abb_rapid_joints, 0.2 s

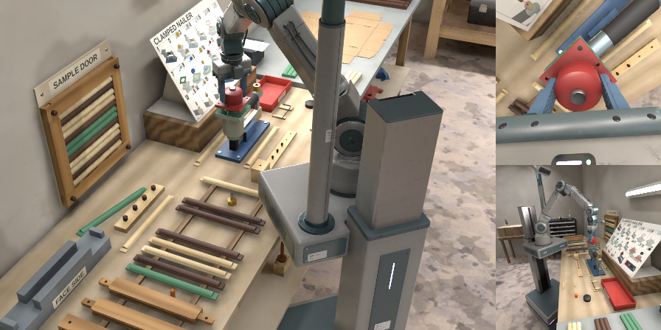R joints -61 33 -48 109 31 53 -13, 493 192 215, 0 0 -100, 18 -98 0, 59. Torso joints 532. Base. Camera -1114 654 1179, 77 -24 -59, -31 -95 -1
MoveAbsJ [-60.9,33.2,-48.5,108.6,31.3,52.5,-13.3], vmax, fine, tool0;
g_MoveTo 59.4;
Set_torso [532.0];
Set_base [0.0,0.0,0.0];

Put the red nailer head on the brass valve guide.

MoveAbsJ [-60.8,33.4,-48.4,108.6,31.4,52.4,-13.2], vmax, fine, tool0;
g_MoveTo 49.3;
